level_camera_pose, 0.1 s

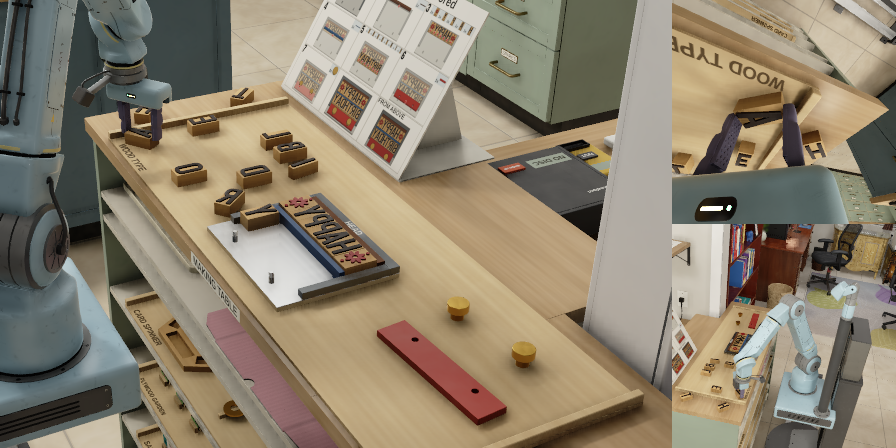R -329 827 1715, 0 100 0, -90 0 43, 50. Camera 860, 1 51 86, 100 -3 0
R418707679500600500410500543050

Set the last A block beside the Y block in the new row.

R418705679500600500410500543040
